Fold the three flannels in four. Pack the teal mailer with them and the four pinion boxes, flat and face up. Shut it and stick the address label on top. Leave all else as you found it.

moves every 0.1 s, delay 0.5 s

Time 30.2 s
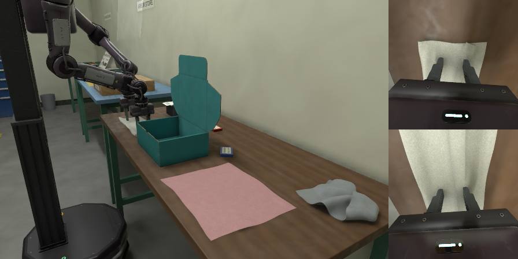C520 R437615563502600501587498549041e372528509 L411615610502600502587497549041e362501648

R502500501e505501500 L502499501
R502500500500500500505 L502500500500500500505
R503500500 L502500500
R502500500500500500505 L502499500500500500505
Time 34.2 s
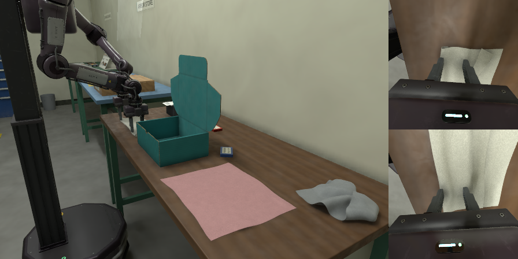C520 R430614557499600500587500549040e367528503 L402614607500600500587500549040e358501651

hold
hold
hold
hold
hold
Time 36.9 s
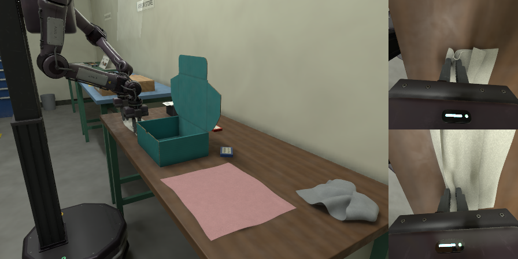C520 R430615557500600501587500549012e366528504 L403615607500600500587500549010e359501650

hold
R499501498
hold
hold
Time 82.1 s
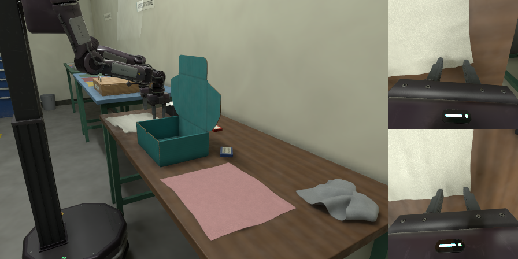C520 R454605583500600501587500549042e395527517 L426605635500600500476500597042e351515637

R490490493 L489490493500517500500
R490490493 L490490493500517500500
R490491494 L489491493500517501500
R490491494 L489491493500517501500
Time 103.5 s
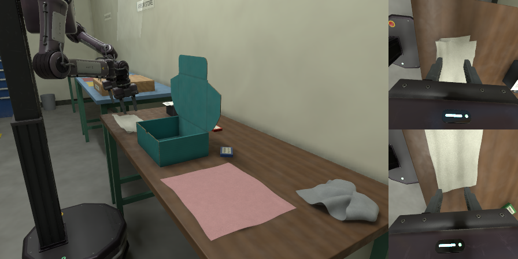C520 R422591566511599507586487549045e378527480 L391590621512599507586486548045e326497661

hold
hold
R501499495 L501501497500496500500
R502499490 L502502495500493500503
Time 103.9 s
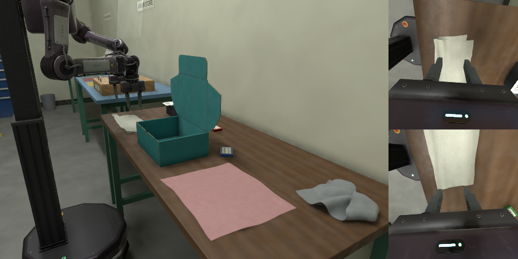C520 R427586568501600500587499549045e378529491 L396586623501600500587499549045e334498661

R503498486 L503502493500491500500
R503497483 L503503492500489500505
R503496480 L503504491500488500500
R503497478 L504504489500487500507
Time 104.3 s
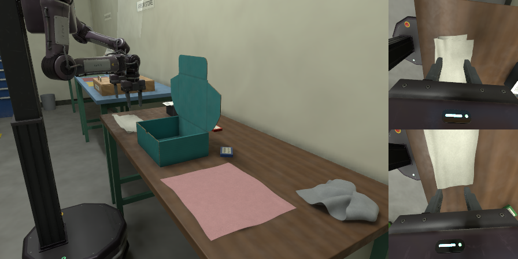C520 R427585568500600500587500549045e378529491 L396585623500600500587500549045e335498660

R504497477 L504504489500485500500
R505496477 L505504489500484500500
R505496477 L505505488500483500500
R504496477 L506506487500482500503
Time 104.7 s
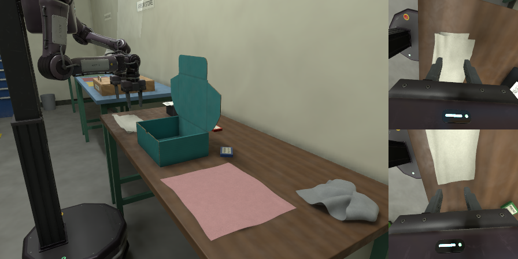C520 R428585563500600500587499549045e376528489 L397587621500600500580500560045e336500659

R504496477 L505506488501481500500
R504496478 L505506488501481500500
R503496480 L506506487500481500500
R503497483 L506506487500481500503
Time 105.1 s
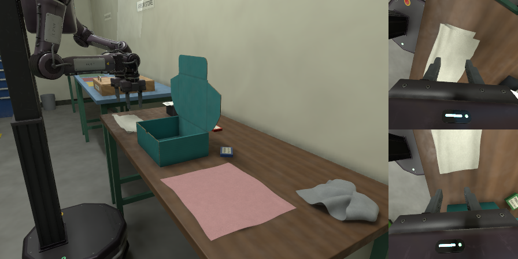C520 R430583553500600500587499549045e370527485 L399589616500600500564500577052e339503656

R503498486 L505506487500482500500
R501499489 L505507488500482499500
R500499494 L505508488500482499500
L505508489500482500503
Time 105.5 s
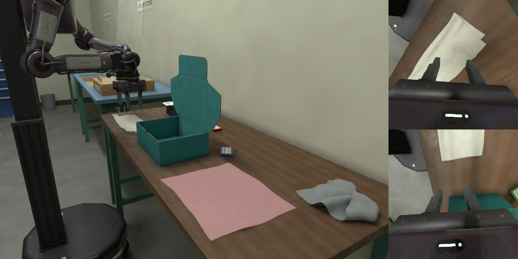C520 R432582543500600501587499549045e364525483 L402592611500600501540500592055e342508651

R499499499 L505507489500483500500
L504507490500485500500
L504508491500486500500
L504508491500487499503
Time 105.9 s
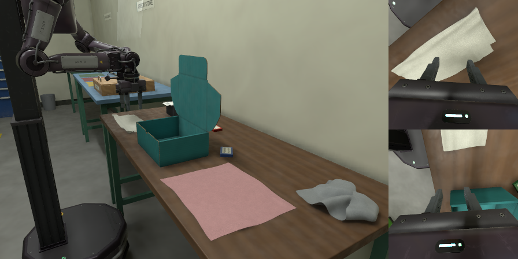C520 R433581537500600500587499549045e360524483 L405595606500600500512500599058e344512646

L502508493500489500500
L502508495500490500500
L502509496500491500500
L501510496500493500500
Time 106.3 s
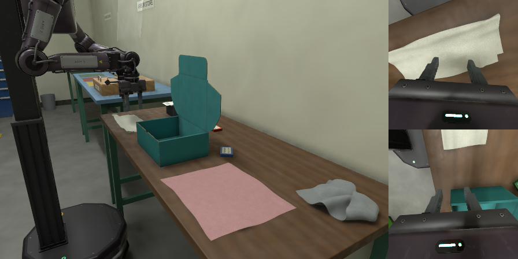C520 R433581537500600500587499549045e360524483 L407599601499600500485500599061e345515640

L501511496500493499500
L501513496500493499500
L501513497500494500500
L500512498500495500500
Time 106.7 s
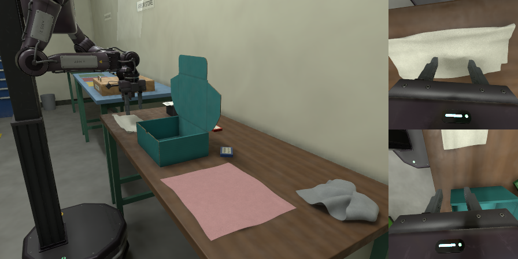C520 R433581537500600500587499549045e360524483 L409603598499600500468500595064e346517637

L500509498500496499500
L500507498500497499500
hold
L499501499
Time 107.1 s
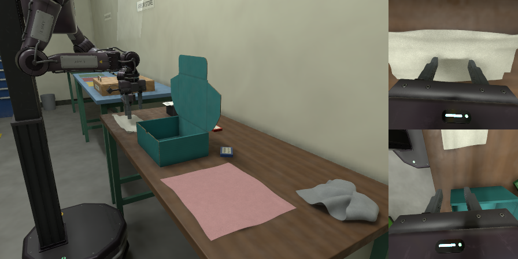C520 R433581537500600500587500549045e360524483 L410608596500600500457500590064e346519634

L499500499500500500500
Le504498501
L499499500
hold
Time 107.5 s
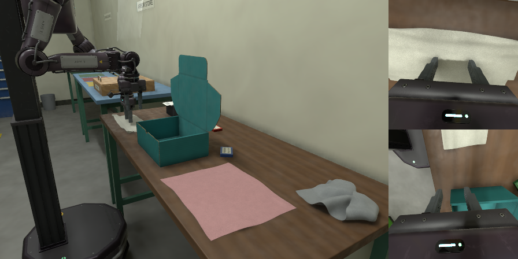C520 R433581537500600500587500549045e360524483 L410613595500600500451500587064e346520632

L500499500
hold
R499499500
R499499501
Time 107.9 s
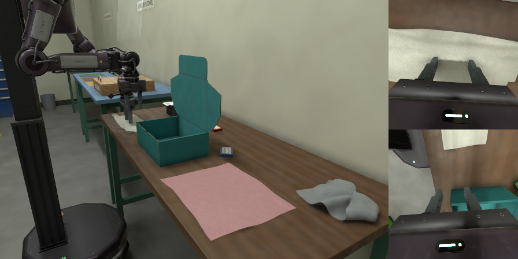C520 R433581537500600500587499549045e360524483 L410613595500600500451500587064e346519632

hold
hold
hold
L499501499
L499502499
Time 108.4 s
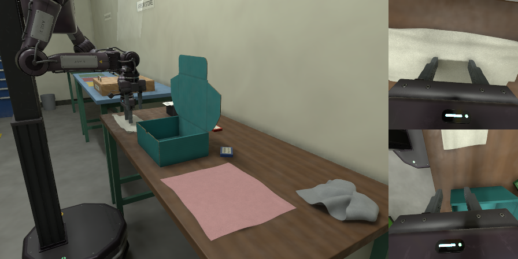C520 R433581537500600500587500549045e360524483 L410613595500600500451500587064e347519633

L500503499
L500503499
L500503499
L500503498
hold
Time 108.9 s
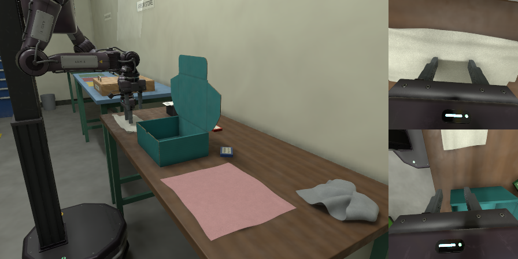C520 R433581537500600500587500549045e360524483 L410614595500600500451500587064e347519633

hold
L499500499500500500494
hold
hold
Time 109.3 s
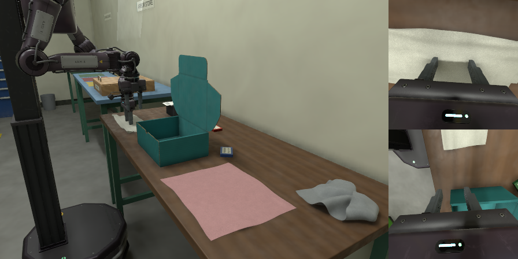C520 R433581537500600500587500549045e360524483 L411615595500600500451500587064e347519632

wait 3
L498500500500500500494
hold
L499500500
hold
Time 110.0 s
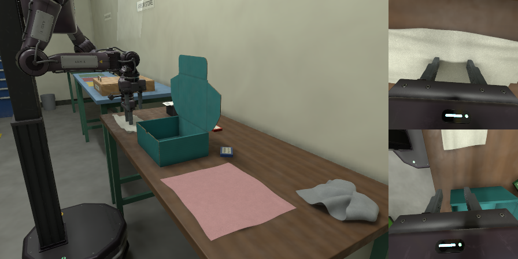C520 R433581537500600500587500549045e360524483 L411615595500600500451500587058e348519632

L499500500500500500494
hold
hold
hold
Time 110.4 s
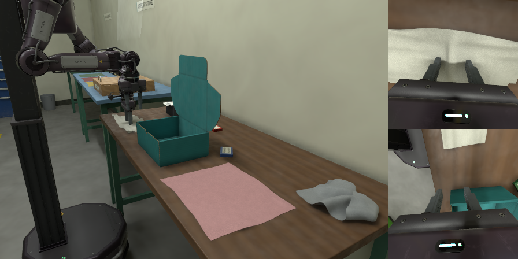C520 R433581537500600500587499549045e360524483 L411615595500600500451500587052e347519632

L499500500500500500494
hold
hold
hold
L499500500500500500494
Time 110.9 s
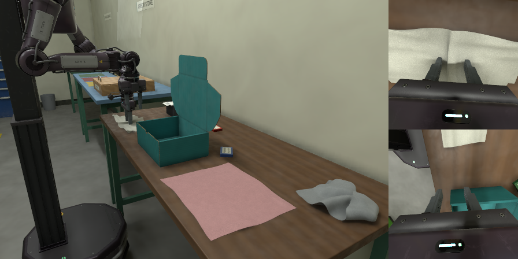C520 R433581537500600500587500549045e360524483 L411615595500600500451500587046e347519632

hold
hold
hold
L500500500500500500494
hold
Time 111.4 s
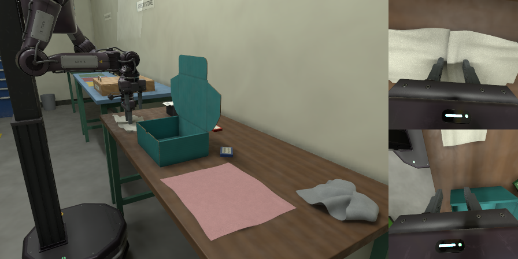C520 R433581537500600500587499549045e360524483 L411615595500600500451500587035e347519632

hold
hold
L499500500500500500494
hold
hold
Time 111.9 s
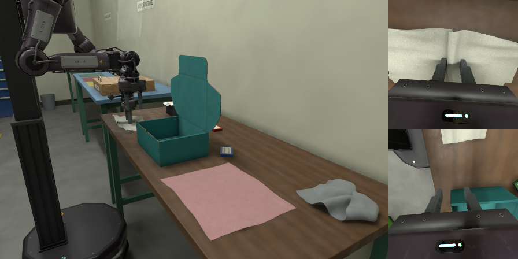C520 R433581537500600500587499549045e360524483 L411615595499600500451500587028e348519632

hold
L499500499500500500494
hold
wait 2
L499500500500500499494
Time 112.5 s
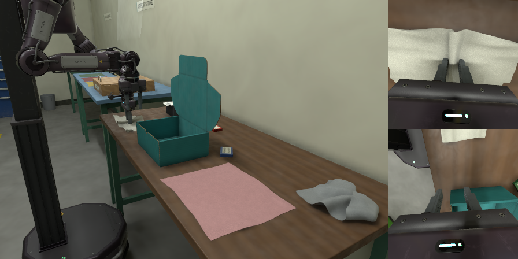C520 R433581537500600500587500549045e360524483 L411615595499600500451500587023e348519632

hold
hold
hold
L499500500500500500497
L499500500500500500504
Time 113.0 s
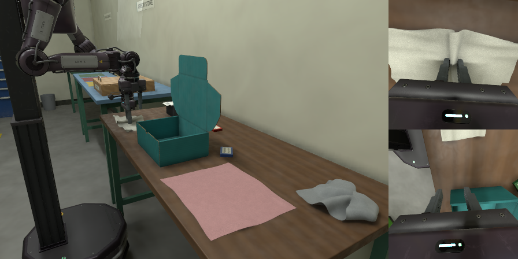C520 R433581537500600500587499549045e360524483 L411615595499600500451500587017e348520632

hold
L499500499500500500490
hold
hold
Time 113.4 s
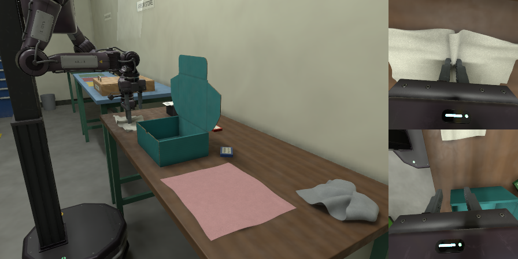C520 R433581537500600500587499549045e360524483 L411615595500600500451500587011e347519632

hold
hold
hold
hold
